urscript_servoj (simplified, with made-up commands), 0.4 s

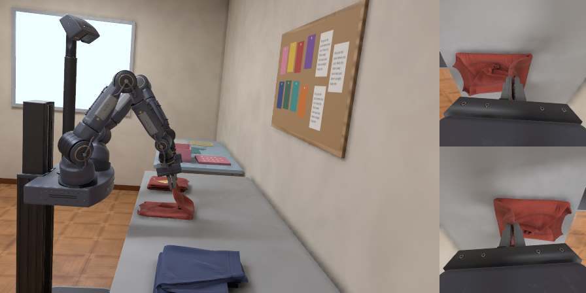R joints -43 44 -34 111 28 21 -100, 469 -58 153, 25 18 -95, -97 0 -26, 5. L joints -9 36 2 113 -35 22 -52, 473 102 152, 25 -18 -95, 97 0 26, 4. Torso joints 584. Base. Camera 483 -1740 642, 11 98 -16, 99 -10 10
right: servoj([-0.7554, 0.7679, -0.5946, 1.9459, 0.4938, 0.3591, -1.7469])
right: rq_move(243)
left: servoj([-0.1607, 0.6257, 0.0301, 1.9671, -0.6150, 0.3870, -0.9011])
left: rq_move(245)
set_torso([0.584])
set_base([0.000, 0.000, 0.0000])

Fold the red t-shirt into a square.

right: servoj([-0.6833, 0.7436, -0.4494, 2.1191, 0.5326, 0.0922, -1.8021])
right: rq_move(239)
left: servoj([-0.3601, 0.6435, -0.2252, 2.1518, -0.7380, 0.0931, -0.7296])
left: rq_move(255)
set_base([0.000, 0.000, 0.0001])
